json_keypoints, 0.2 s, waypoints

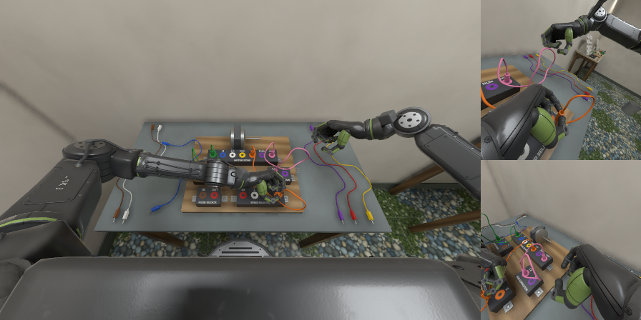R 434 -260 151, -25 54 -81, 91 42 0, 12, tips 17 28 107, 17 66 108, 7 43 74, -10 40 66, -21 39 59. L 286 -132 83, -53 -64 -55, -77 64 0, 2, tips 17 -34 107, 18 -57 109, 7 -45 62, -10 -44 55, -23 -42 51. Base. Head 0 56. Camera 93 -2 583, 56 0 -83, 0 -100 0
{"right": {"points": [464.5, -324.4, 247.9, 420.0, -266.6, 151.3, 448.9, -253.2, 151.3], "thumb": [17.4, 27.7, 106.7], "index": [17.4, 66.0, 107.9], "middle": [6.6, 43.1, 74.3], "ring": [-9.9, 40.1, 65.9], "little": [-21.5, 38.8, 59.2]}, "left": {"points": [349.6, -54.6, 149.7, 277.5, -125.0, 83.5, 294.4, -138.9, 83.5], "thumb": [17.2, -34.0, 107.2], "index": [18.3, -56.8, 108.9], "middle": [6.6, -44.9, 61.9], "ring": [-10.0, -43.5, 54.8], "little": [-22.6, -42.1, 50.6]}, "base": [0.0, 0.0, 0.000], "head": [0.002, 0.979]}

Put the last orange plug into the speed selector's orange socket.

{"right": {"points": [464.5, -324.4, 248.0, 420.2, -266.5, 151.4, 448.7, -253.3, 151.3], "thumb": [17.3, 27.6, 106.7], "index": [17.9, 65.5, 107.8], "middle": [6.2, 43.0, 73.6], "ring": [-10.0, 40.6, 65.8], "little": [-21.2, 38.9, 58.8]}, "left": {"points": [348.5, -56.1, 147.1, 273.6, -124.5, 82.2, 288.5, -137.8, 82.0], "thumb": [19.2, -49.3, 98.9], "index": [21.4, -43.0, 100.6], "middle": [6.6, -45.6, 61.2], "ring": [-10.1, -43.1, 55.2], "little": [-22.2, -42.1, 50.8]}, "head": [0.002, 0.976]}
